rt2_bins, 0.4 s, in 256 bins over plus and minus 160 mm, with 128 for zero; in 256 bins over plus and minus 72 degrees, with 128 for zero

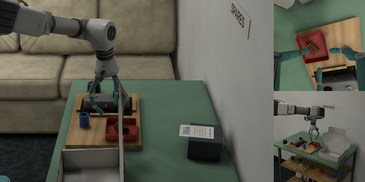R 604 -224 121, 10 8 -99, -66 75 -1, 65, tips 0 -39 200, 34 19 199, -34 19 199. Base. Camera 557 -1605 862, 9 90 -44, 100 -9 1

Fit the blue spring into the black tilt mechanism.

0 100 138 129 123 108 167 159 128 128 128 128 128 128 128 128 128 128 128 128
